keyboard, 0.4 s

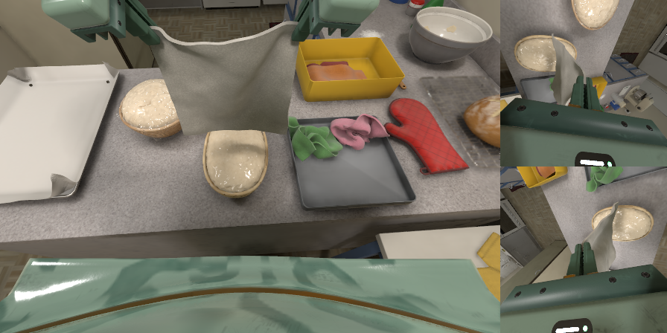R 72 164 322, -17 86 49, 3 50 -86, 3. L -143 165 314, 16 86 49, -3 -49 87, 3. Base. Head 0 60. Camera 548, 0 87 50, 100 0 0

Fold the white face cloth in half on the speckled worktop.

L> z2 B -15 89 1.3
